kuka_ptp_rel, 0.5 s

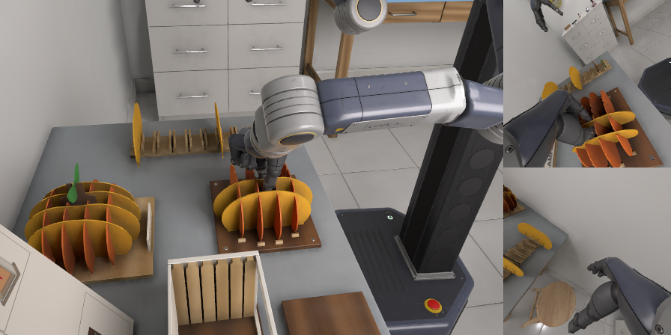R joints -47 41 46 110 -28 -98 -16, 501 -137 252, 0 0 -100, 100 0 0, 96, tips 15 -12 123, 21 106 124, 4 106 125, -13 107 122, -28 104 102. L joints 71 50 -73 69 87 -87 -86, 449 332 88, 0 -5 -100, -22 97 -5, 3, tips 15 -32 125, 16 -58 127, 6 -43 67, -10 -41 59, -22 -40 54. Torso joints 616. Base. Camera 530 898 539, -8 -80 -60, -100 8 3

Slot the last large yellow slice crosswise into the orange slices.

L: PTP_REL {A1 0.09, A2 0.84, A3 0.73, A4 1.53, A5 0.41, A6 -1.10, A7 1.66}
L: GRIP(1.9)
L: SET_thumb({thumb_x -1.0, thumb_y -1.6, thumb_z 0.1})
L: SET_index({index_x -0.1, index_y 2.0, index_z -0.8})
L: SET_middle({middle_x 0.0, middle_y -0.2, middle_z 3.9})
L: SET_ring({ring_x 0.1, ring_y 1.4, ring_z 5.9})
L: SET_little({little_x 0.7, little_y -0.1, little_z 1.2})
